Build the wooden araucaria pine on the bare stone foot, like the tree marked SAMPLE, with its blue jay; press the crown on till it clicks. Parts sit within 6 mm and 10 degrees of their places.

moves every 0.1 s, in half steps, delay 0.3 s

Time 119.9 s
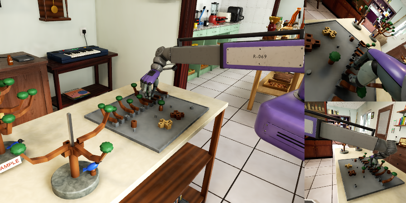C525 R503617519498600495442495419020t515530622i523565623m507565623r491532579l482532571e533562526

R502504499
R501510502
R501516502
R502520499
R502518499
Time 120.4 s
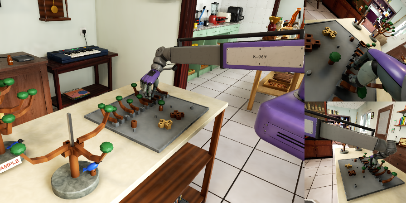C525 R504617519498600495442495419020t515530622i523565623m507565623r491532579l482532571e533563526

R502512499
hold
hold
Rt500503500i500496499m500499500
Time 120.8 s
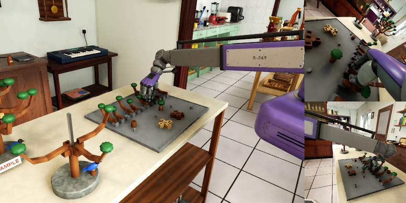C525 R503621519498600495442495419020t515530622i523565623m507565623r491532579l482532571e532567526

R502498499t500506500i500493499m500495500
hold
Rt500505500i500497500m500495500
Rt500505500i500503501m500495500
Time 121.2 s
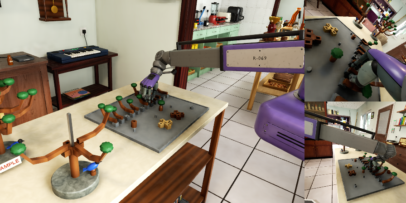C525 R503622519498600495442495419016t515532622i523562623m507564623r491532579l482532571e532567526

Rt500500499m500495500
Rt501505498i500497499m499498499r500500499l501500500
Rt502512495i499492498m499495497r500499496l501500497
Rt502519492i499489497m499492495l502499496
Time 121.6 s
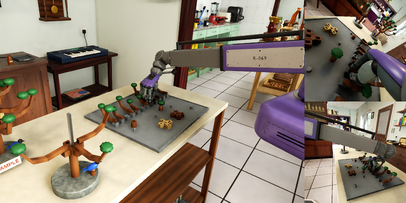C525 R503622519498600495442495419010t515536623i524562623m507560624r491532579l482532571e532567526

Rr500499496
Rr500499496l502499496
Rr500499496l501499496
Rr500499496
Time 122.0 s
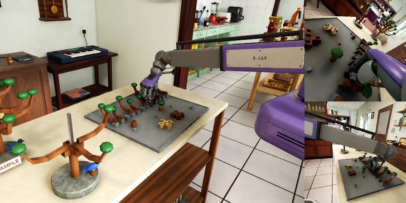C525 R503622519498600495442495419007t515537622i524559622m506559622r491531575l483531567e532567526

Rm499491496r500499496l501499496
Rr500499496
hold
R504494499t502516493r500499496l500500498
R504490499
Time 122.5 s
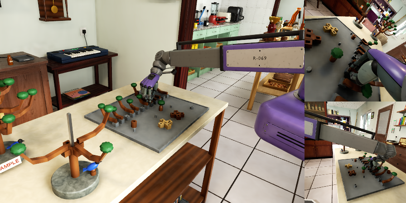C525 R503622519498600495442495419007t515537621i524559622m506559622r492529570l484530561e532567526

R502478499r500499496l500501499
R502466499
R502446495r500500497l501501499
R501428487503502503500
R495418470504504505500
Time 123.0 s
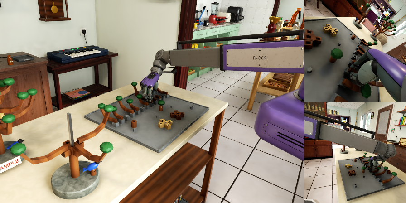C525 R503618519498600495442495419007t515537621i524559622m506559622r492528567l483530558e532564526

R484422446
R472434425501504502500m500491496r500501497
R458446407501504502500
R452456394
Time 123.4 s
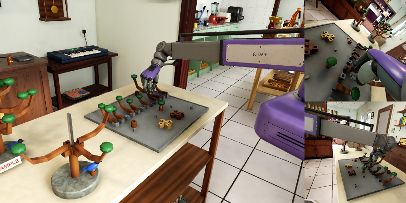C525 R502604514495600497440495420007t515537621i524559622m506559622r492528566l483531557e533551520

R446466384
R441470377498500501500
R438472369
R437476368
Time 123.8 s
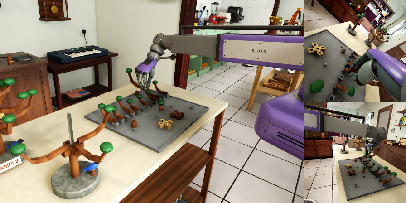C525 R494596497495600498439495421007t515537621i524559622m506559622r492529564l483531557e527544502

R437480366498500501500
R434482365496500500500
R434482365
R433484363
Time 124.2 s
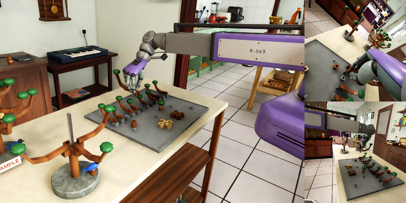C525 R482592472495600498439495421007t515537621i524559622m506559622r492529564l483531557e517540479

R434484360498498501500
R433484361t502516494i498491498
R434486365
R437488368496500501500
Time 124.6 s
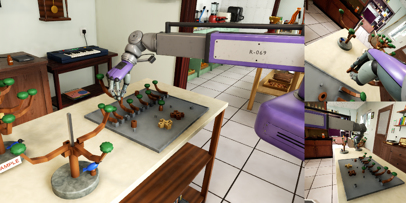C525 R469589446496600496439495421007t515537621i524559622m506559622r492529564l483531557e506538457

R439490371
R441492377498498501500
R443494383498498501500
R449498393
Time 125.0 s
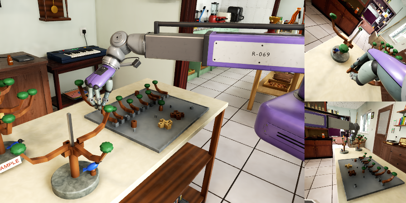C525 R457587420497600495440495421007t514536622i524558622m506559622r492529564l483531557e495536436

R456504406
R467512423
R476518443
R489516466
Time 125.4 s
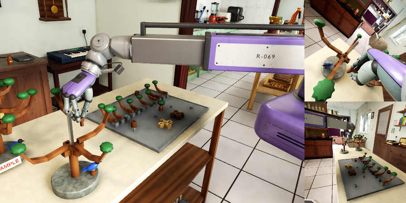C525 R446586398497600495440494420007t514536622i524558622m506559622r492529564l483531557e485536419

R496508484
hold
hold
hold
